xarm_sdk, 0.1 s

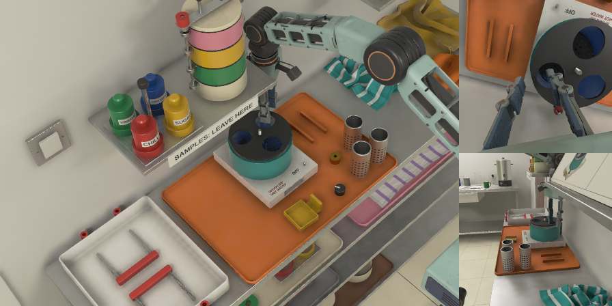R 687 42 149, -1 -1 -100, -50 86 0, 43. Base. Camera -203 831 1474, 50 -37 -78, -66 -75 -7
arm.set_servo_cartesian([687.1, 42.2, 149.5, -179.8, -0.8, -149.7])
arm.set_gripper_position(265)
base.move(0.0, 0.0, 0.0)

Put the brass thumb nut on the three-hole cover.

arm.set_servo_cartesian([685.8, 40.4, 156.5, -179.4, -0.4, -150.7])
base.move(-0.1, 0.1, 0.0)
